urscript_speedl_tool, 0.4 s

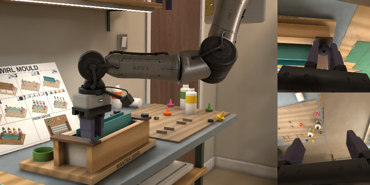R 134 -128 1981, 0 100 0, 52 0 85, 94. L -121 257 931, -3 100 1, -55 -1 -83, 23. Base. Camera 388, 0 16 99, 100 0 0

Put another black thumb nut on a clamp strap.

speedl(in_tool([0.000, 0.000, 0.000, 0.00, 0.00, 0.00]), a=5) # right
rq_move(0) # right
speedl(in_tool([0.000, -0.001, 0.018, 0.00, 0.00, 0.00]), a=5) # left
rq_move(218) # left
set_base([0.000, 0.000, 0.000])
